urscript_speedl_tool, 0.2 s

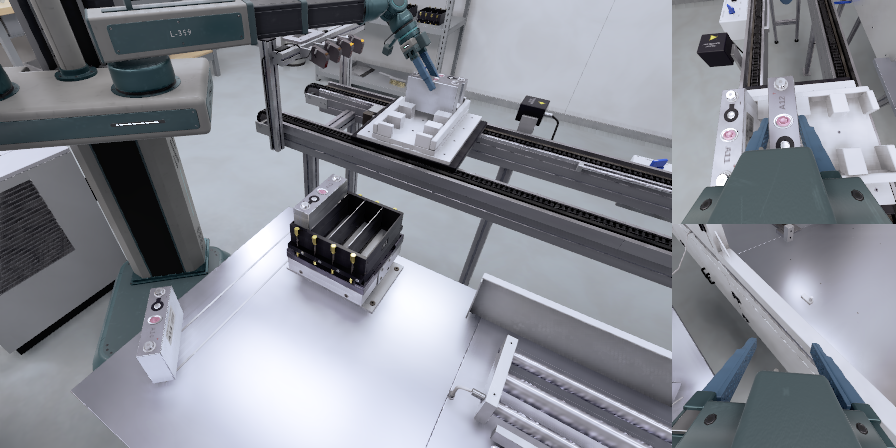R -632 404 194, 15 71 -69, -98 0 -22, 80. L 290 416 1081, 56 75 -34, -52 0 -85, 40. Camera 690, 1 67 75, 100 -2 0

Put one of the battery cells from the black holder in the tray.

speedl(in_tool([-0.015, 0.001, 0.015, 0.00, 0.00, 0.00]), a=5) # right
rq_move(0) # right
speedl(in_tool([-0.016, -0.001, 0.017, 0.00, 0.00, 0.00]), a=5) # left
rq_move(160) # left
